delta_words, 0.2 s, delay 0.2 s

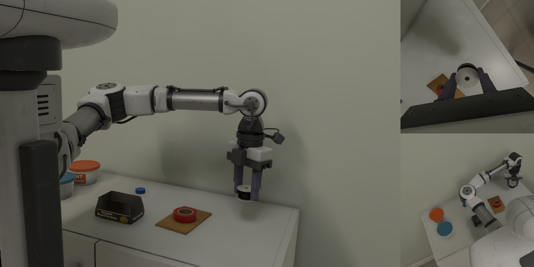R 130 309 832, 0 100 1, 61 1 -79, 47. Camera 1204, 1 20 98, 100 -5 0

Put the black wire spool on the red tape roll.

R left 96 down 1 away 15 tipaway 0 close 5
